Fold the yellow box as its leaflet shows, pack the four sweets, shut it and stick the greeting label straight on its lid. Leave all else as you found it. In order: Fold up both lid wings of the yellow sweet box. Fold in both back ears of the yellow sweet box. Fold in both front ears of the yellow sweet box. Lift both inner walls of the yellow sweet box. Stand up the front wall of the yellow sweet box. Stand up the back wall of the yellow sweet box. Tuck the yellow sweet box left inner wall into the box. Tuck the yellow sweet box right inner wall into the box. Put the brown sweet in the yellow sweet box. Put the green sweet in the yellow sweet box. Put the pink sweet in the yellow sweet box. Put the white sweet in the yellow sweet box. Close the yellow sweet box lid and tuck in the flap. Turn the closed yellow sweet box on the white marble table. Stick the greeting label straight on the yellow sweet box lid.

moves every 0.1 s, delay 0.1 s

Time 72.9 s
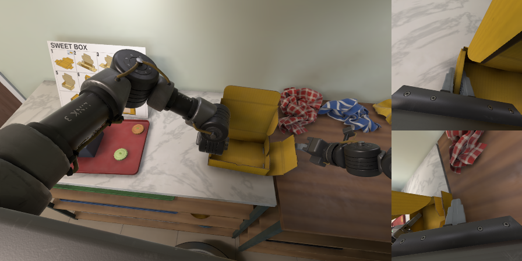C552 R589651345472571564585549482000e647571260 L515664360510581558598503480014e461570338 E511553

R471484506499500498500
R470487506499500497500
R471489507499500496500
R470494507498500494500
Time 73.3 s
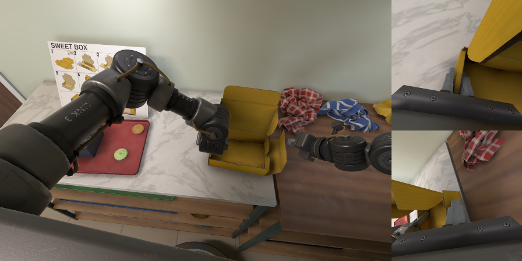C552 R578645347473572564586548482000e644569268 L515664360510581558598503480013e461570338 E511553

R471498507498500492540
R475505506497500488540
R480510504496500483540
R485514503495499480540
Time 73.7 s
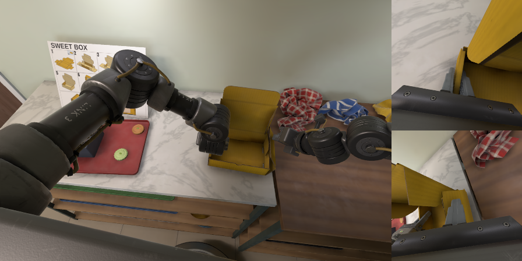C552 R568643349481575563590538481003e636567281 L515664360509581558598503480013e461570338 E511553

R491514502495500479533e453489548
R494515502495500479500
R495516502496500480500
R498519501497500486500
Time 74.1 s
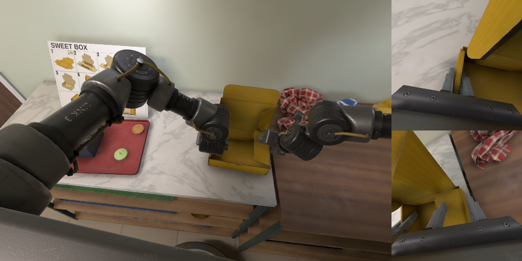C552 R564648350502581558597512480050e619564298 L515664360509581558598503480013e461570338 E511553

R501521500
R503521499
R504520499499501500478
R505515500
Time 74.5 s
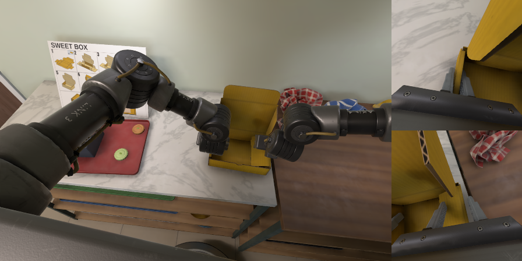C552 R563655350511582557598500480050e611567304 L515664360509581558598503480013e461570338 E511553

R507511500499500500460
R508505499500500499468
R507502499500500500500
hold
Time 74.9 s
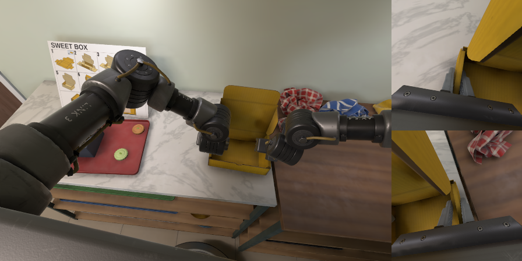C552 R565659350512582556598500480017e612570302 L515664360509581558598503480013e461570338 E511553

hold
R500502501
hold
R500502501499500500497
